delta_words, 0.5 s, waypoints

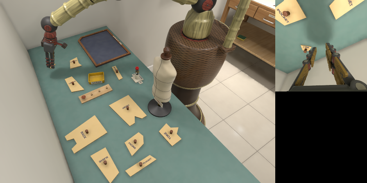R -562 758 915, -30 95 0, 0 0 -100, 30. Base. Camera 852, -1 75 66, 100 1 0

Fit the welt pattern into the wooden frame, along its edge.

R left 7 near 3 ccw 3 B500500500
